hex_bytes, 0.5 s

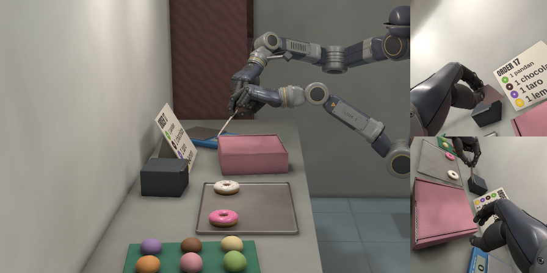R 122 457 2084, -12 98 -17, -58 -21 -79, 28, tips 15 25 124, 24 68 125, 7 69 125, -10 41 66, -22 39 59. L 75 429 1837, -73 68 5, 68 73 -4, 0, tips 15 -42 123, 23 -54 125, 6 -55 124, -10 -43 56, -22 -42 51. Base. Camera 618, -1 26 97, 100 2 0

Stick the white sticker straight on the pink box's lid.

800800800800800800B4B800800800800800800800800800800800800800800800D18A566E484473E746FFF800800800800800800800800800800800800800800800800800800
